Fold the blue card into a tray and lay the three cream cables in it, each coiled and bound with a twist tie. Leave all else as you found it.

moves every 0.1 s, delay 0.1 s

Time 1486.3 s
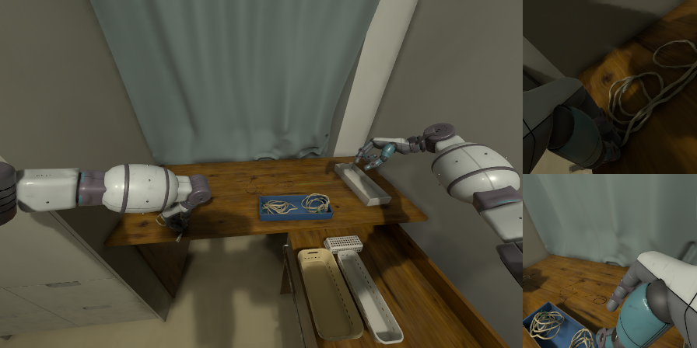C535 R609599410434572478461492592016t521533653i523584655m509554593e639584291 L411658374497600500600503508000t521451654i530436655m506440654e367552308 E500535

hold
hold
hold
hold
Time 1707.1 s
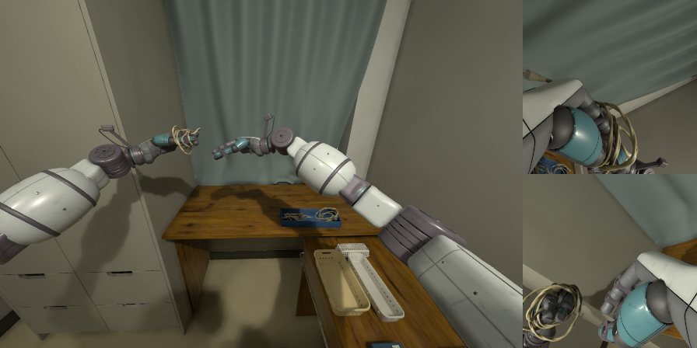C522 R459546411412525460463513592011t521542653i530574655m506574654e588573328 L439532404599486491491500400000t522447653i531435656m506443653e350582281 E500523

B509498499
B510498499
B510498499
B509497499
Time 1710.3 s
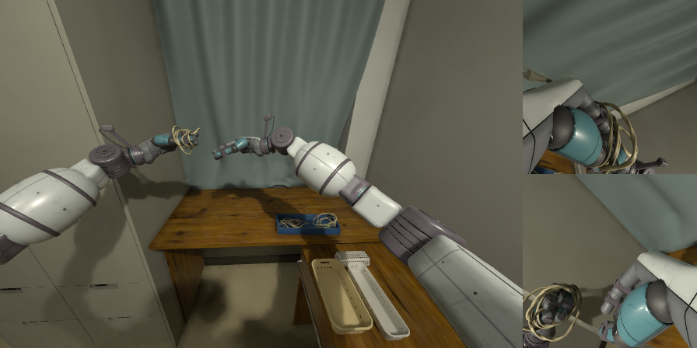C522 R459546411412525460463514592011t521542653i530574655m506574654e588573328 L439532404599486491491500400000t522447653i531435656m506443653e350582281 E500523

B505498499
B505499499
B505499500
B506499500
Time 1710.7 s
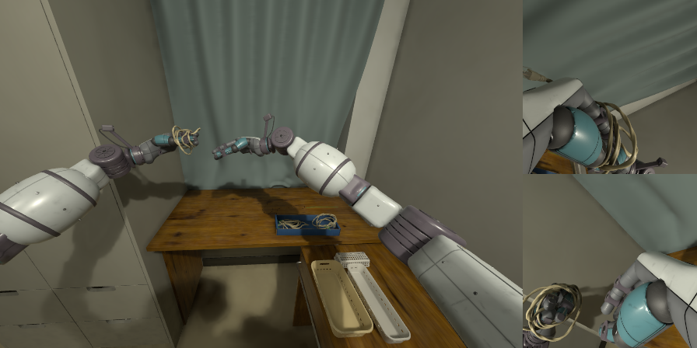C522 R459546411412525460463514592011t521542653i530574655m506574654e588573328 L439532404599487491491500400000t522447653i531435656m506443653e350582281 E500523

B505498499
B505499499
B505499499
B505499499
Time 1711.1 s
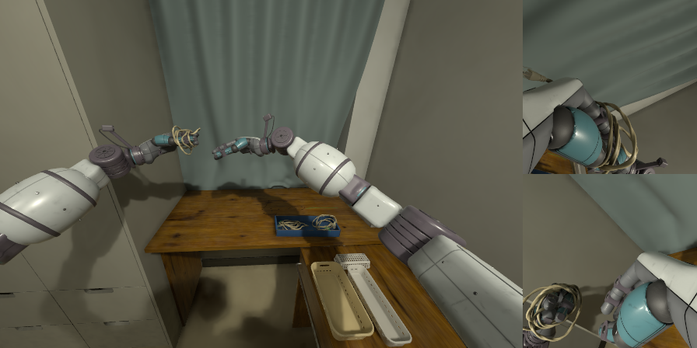C522 R459546411412525460463514592011t521542653i530574655m506574654e588573328 L439532404599486491491500400000t522447653i531435656m506443653e350582281 E500523

B505498499
B504499500
B504499500
B504499500
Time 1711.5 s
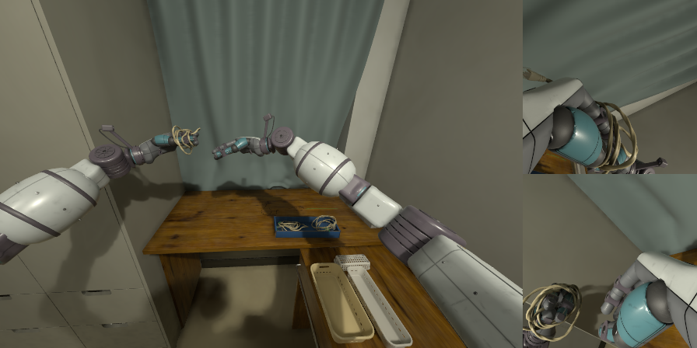C522 R459546411412525460463514592011t521542653i530574655m506574654e588573328 L439532404599486491491500400000t522447653i531435656m506443653e350582281 E500523

B504499499
B503499499
B503499499
B503499500
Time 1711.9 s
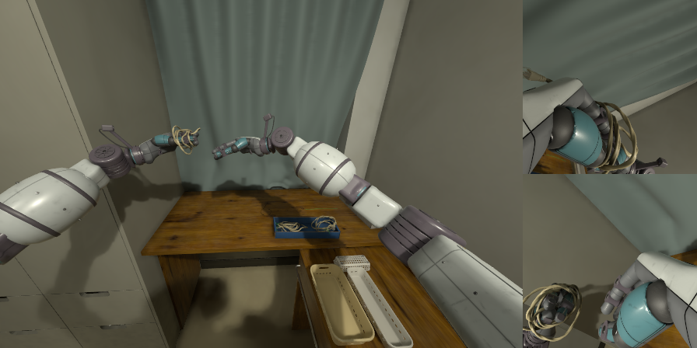C522 R459546411412525460463514592011t521542653i530574655m506574654e588573328 L439532404599486491491500400000t522447653i531435656m506443653e350582281 E500523

B503500500
hold
B502500500
hold
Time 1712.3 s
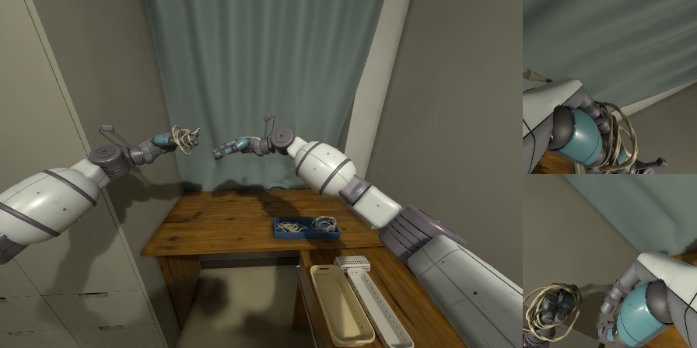C522 R459546411412525460463514592011t521542653i530574655m506574654e588573328 L439532404599486491491500400000t522447653i531435656m506443653e350582281 E500523

hold
hold
hold
B501499500
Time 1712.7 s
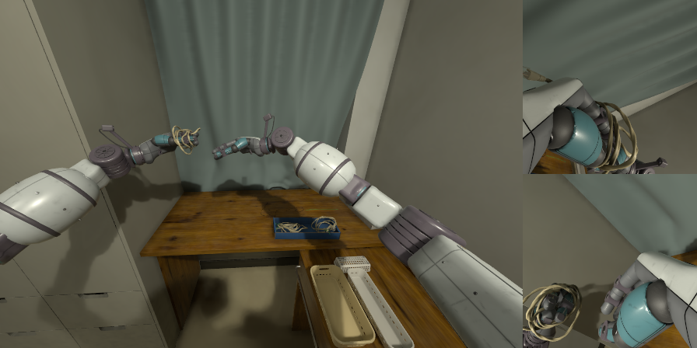C522 R459546411412525460463514592011t521542653i530574655m506574654e588573328 L439532404599486491491500400000t522447653i531435656m506443653e350582281 E500523

B503499499
B505499499
B507498499
B508498499
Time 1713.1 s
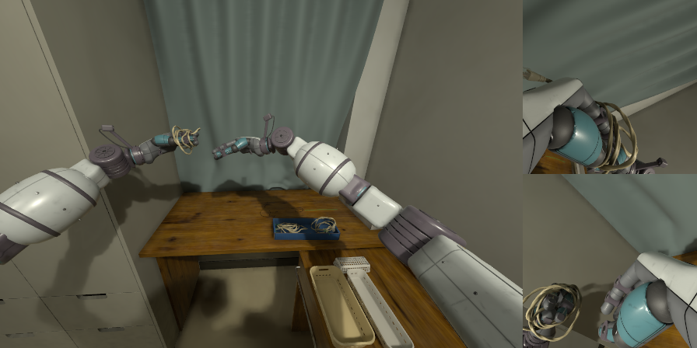C522 R459546411412525460463514592011t521542653i530574655m506574654e588573328 L439532404599486491491500400000t522447653i531435656m506443653e350582281 E500523

B509498499
B510498499
B510497499
B510497499
